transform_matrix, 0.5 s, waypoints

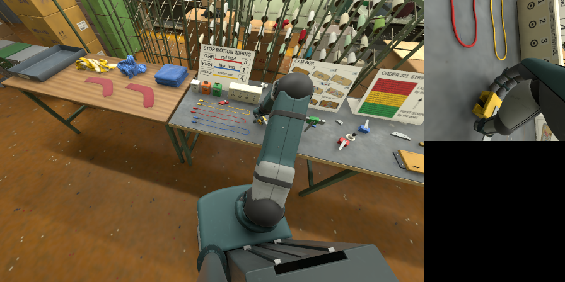R 612 -273 23, -9 -42 -90, 97 16 -17, 54, tips 15 12 125, 21 81 125, 4 82 125. Base. Camera 9 162 758, 55 -9 -83, -16 -99 0
matrix: -0.212 0.973 -0.087 0.612 0.893 0.157 -0.422 -0.273 -0.397 -0.167 -0.902 0.023; gripper: 0.054; thumb: 0.015 0.012 0.125; index: 0.021 0.081 0.125; middle: 0.004 0.082 0.125
base: 0.000 0.000 0.000

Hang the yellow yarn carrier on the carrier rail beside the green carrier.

matrix: -0.214 0.973 -0.090 0.611 0.893 0.158 -0.422 -0.274 -0.396 -0.171 -0.902 0.022; gripper: 0.040; thumb: 0.015 0.019 0.125; index: 0.021 0.073 0.125; middle: 0.004 0.072 0.125
